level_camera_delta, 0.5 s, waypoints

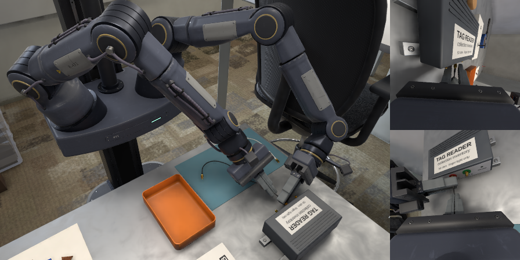R 191 621 455, 61 72 -33, -75 39 -52, 0. L 218 619 426, -59 52 -62, -43 -85 -30, 14. Base. Camera 662, -1 66 75, 100 2 0

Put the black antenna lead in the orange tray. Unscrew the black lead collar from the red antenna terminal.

R501500499500500500499 L496500499543501439500 B500500500
